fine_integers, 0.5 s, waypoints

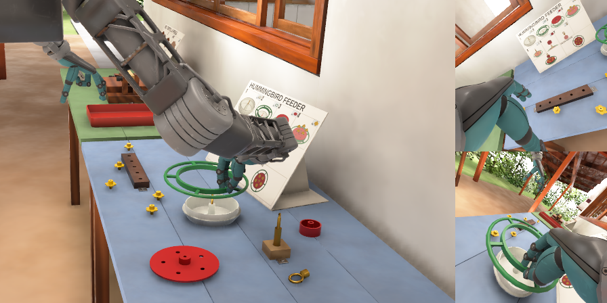R 456 -140 113, 0 24 -97, -2 97 24, 0, tips 16 38 124, 28 52 124, 8 56 126, -10 43 56. L 278 366 229, 0 0 -100, -100 0 0, 96, tips 15 12 123, 23 -106 124, 6 -106 125, -10 -41 66. Base. Camera -281 -1199 640, 54 78 -32, 83 -55 6
45619,-14044,11332,-363,31168,3750,31,1610,3847,12435,2818,5181,12420,762,5575,12614,-996,4303,5573,27817,36635,22936,-22213,22208,-2,9600,1506,1229,12299,2322,-10556,12428,593,-10618,12530,-957,-4051,6638,0,0,0

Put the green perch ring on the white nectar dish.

45342,-14101,6732,1568,30929,3655,0,2438,7224,10650,1994,3697,11748,453,3571,11338,-994,4306,5566,27784,36633,22932,-22216,22211,-6,9600,1504,1198,12309,2261,-10566,12424,548,-10620,12530,-973,-4004,6644,-14,-57,-3
